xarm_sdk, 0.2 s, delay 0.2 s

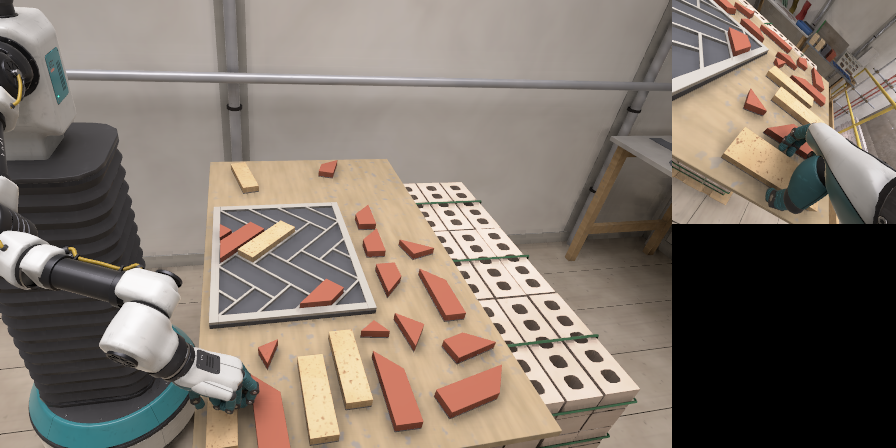R 425 -659 925, 0 0 -100, 100 1 0, 55, tips 15 11 124, 24 81 125, 6 81 125, -10 41 66, -22 39 59. Base. Camera 475 -1129 1616, 20 80 -57, 98 -19 8
arm.set_servo_cartesian([424.6, -659.2, 924.6, -179.9, -0.2, 90.5])
arm.set_gripper_position(490)
arm.move_thumb(15.2, 10.8, 124.5)
arm.move_index(24.1, 81.0, 125.4)
arm.move_middle(6.2, 81.3, 125.2)
arm.move_ring(-9.7, 40.5, 66.0)
arm.move_little(-21.6, 38.8, 59.4)
base.move(0.0, 0.0, 0.0)

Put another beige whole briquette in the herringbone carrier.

arm.set_servo_cartesian([423.9, -659.7, 922.1, -179.9, -0.1, 90.3])
arm.set_gripper_position(287)
arm.move_thumb(15.7, 21.5, 123.5)
arm.move_index(23.2, 72.9, 125.1)
arm.move_middle(6.2, 73.8, 125.2)
arm.move_ring(-9.8, 41.3, 65.3)
arm.move_little(-21.0, 38.8, 59.0)
base.move(0.1, -0.1, 0.0)
